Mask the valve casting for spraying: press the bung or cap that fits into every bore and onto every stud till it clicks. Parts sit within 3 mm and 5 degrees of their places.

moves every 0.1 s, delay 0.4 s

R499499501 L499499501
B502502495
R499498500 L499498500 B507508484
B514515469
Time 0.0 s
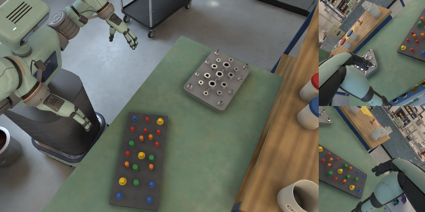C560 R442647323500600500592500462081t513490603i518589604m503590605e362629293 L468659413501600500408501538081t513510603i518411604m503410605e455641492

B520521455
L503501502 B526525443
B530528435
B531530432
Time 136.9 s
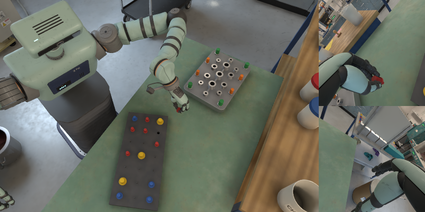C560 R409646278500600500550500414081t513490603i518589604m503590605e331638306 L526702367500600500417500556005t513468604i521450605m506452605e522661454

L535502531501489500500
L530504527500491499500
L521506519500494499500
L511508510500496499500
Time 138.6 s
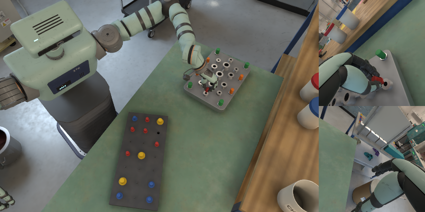C560 R409646278500600500550500414081t513490603i518589604m503590605e331638306 L558709395501600501404501527005t513468604i520451605m506452605e515660474

L499510501
L499511501501500500500
L500510500
L500508501
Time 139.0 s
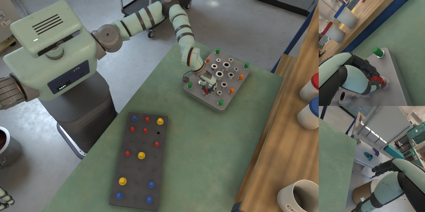C560 R408646279500600500550500414081t513490603i518589604m503590605e331638306 L558713395501600500404501527005t513468604i520451605m506452605e515661474

L499508501
Lt502487495i499505499
hold
hold
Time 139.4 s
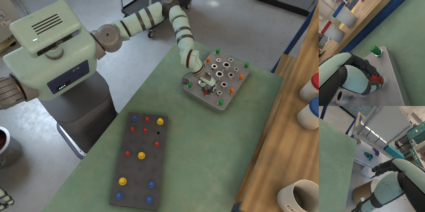C560 R408646278500600500550500414081t513490603i518589604m503590605e332638306 L558715395502600501404502527005t512469604i520451604m505452604e516662473

L500504501t501493498i499503499m500503499
L500500501t500500501i500500499m500501500
L500498501t500501500i500499500m500499500
L499496501t500501500i500498500m500498500
L499489501t500501499i500498500m500497500
L497482500499501500500t500502500i500497500m500496500
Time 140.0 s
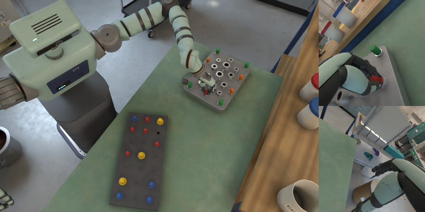C560 R408646278500600500550500414081t513490603i518589604m503590605e332638305 L558715395502600501404502527005t513469604i520451605m505452604e516662473

L484480494500503500500t500503500
L470482487500506500500t500504500i500499500m500499501
L461488482500509501500m500499501e502495493
L456495479500511501500m500499501
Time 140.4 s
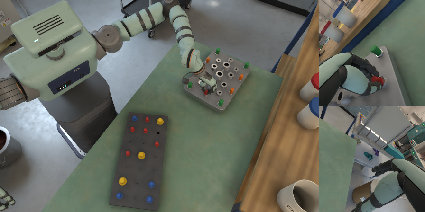C560 R409646278500600500550500414081t513490603i518589604m503590605e331638306 L558713395501600501404501527009t512471605i520449605m506450604e515661474

L454499478500512501500i500500501
L454500478500513501500
L454500479500512501500
L454501479500512501500
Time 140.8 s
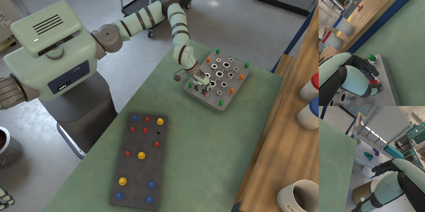C560 R409646279500600500550500414081t513490603i518589604m503590605e331638306 L547706390501600501406501535015t512475604i521447605m506448604e515659473

L453500478499512501500i499500500m500499501
L453500478499512501500
L454500479500512501500
L455501480500512501500
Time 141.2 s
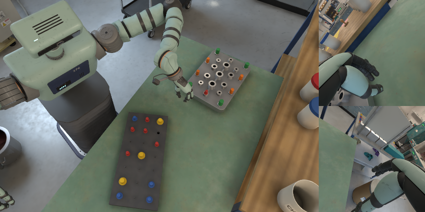C560 R409646278500600500550500414081t513490603i518589604m503590605e331638306 L527707380501600501415501552016t512475604i521447606m506447605e518660466

L459505481500511501500
L466508484500509501500
L477509490500506501500
L488509496499504500500
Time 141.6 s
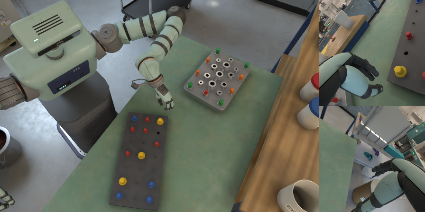C560 R409646278500600500550500414081t513490603i518589604m503590605e331638306 L507707370501600500426501567017t512475604i520447606m506446606e522661453

L495506500499502500500
hold
hold
hold
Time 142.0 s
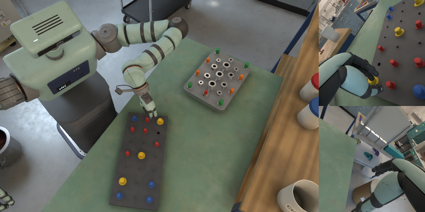C560 R409646278500600500550500414081t513490603i518589604m503590605e331638306 L493710363500600500435500576017t512475604i520447606m506446606e523664440

L500505501
L500511501
L499513502
L499511502t501497500i500504500m500504500
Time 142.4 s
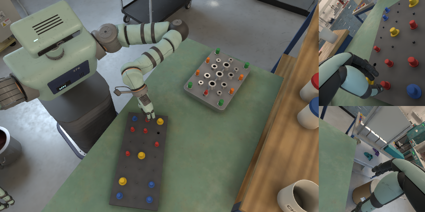C560 R409646278500600500550500414081t513490603i518589604m503590605e331638306 L491713362500600500437500577017t512475604i520447606m506446606e523665439

L499508501t501495500i500506500m500506500
L499505500i500506500
L500502501t500496500i500506499m500506499
L500500501t500501500i500507499m500501499
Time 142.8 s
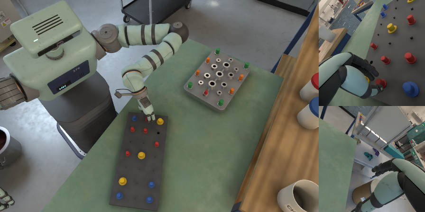C560 R409646278500600500550500414081t513490603i518589604m503590605e331638306 L491718362500600500436500577017t512475604i520447606m506446606e524668439

Lt500497499i500503499m500502499
Lt501491497i499503498m499504498
Lt501486496i499503498m499505498
Lt501489497m500504499
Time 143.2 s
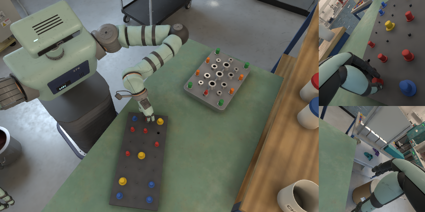C560 R409646278500600500550500414081t513490603i518589604m503590605e331638306 L491720362500600500436500577007t513472605i520453606m506452606e524670438

L500497501m500504498
L500489501i499505499m500505498
L501479502500499500500
L507467507500495500500
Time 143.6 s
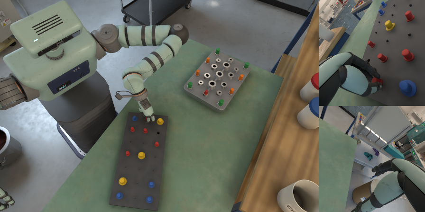C560 R409646278500600500550500414081t513490603i518589604m503590605e331638306 L491720362500600500436500577005t513471604i520453605m505452605e524670438

L515460513500491500500t501490497
L527468521500489500500
L537480529500487500500t501488496i498506497m500506497
L543490533500487500500
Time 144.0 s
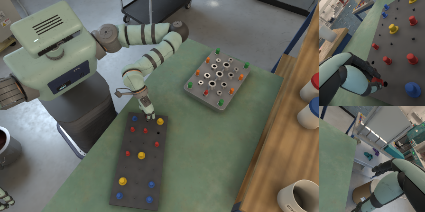C560 R409646278500600500550500414081t513490603i518589604m503590605e331638306 L492714363500600500435500576005t513471604i520454606m505452605e524667439

L545497534501487500500
L545498534501486500500
L544498534500486500500
L543499534500486499500
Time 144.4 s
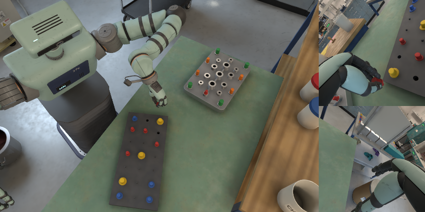C560 R408646278500600500550500414081t513490603i518589604m503590605e331638306 L503703371500600499424500565005t513470604i520454606m505452605e521659453

L544499534500486499500
L544499533500487499500
L543499533501487499500
L540501531501487499500
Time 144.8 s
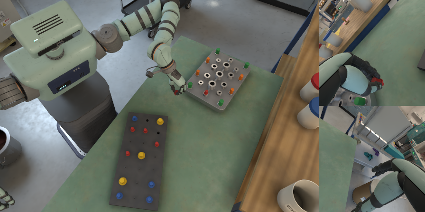C560 R409646278500600500550500414081t513490603i518589604m503590605e331638306 L525702388499600499411499546005t513470604i520454605m506452605e515657472

L535504527500489499500
L525507519500492499500
L513508511500496500500
L505505505500498500500
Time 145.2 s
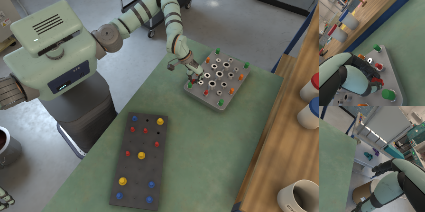C560 R409646278500600500550500414081t513490603i518589604m503590605e331638306 L545703403500600500404500527005t513470604i520454605m506452605e508655483

hold
hold
hold
hold
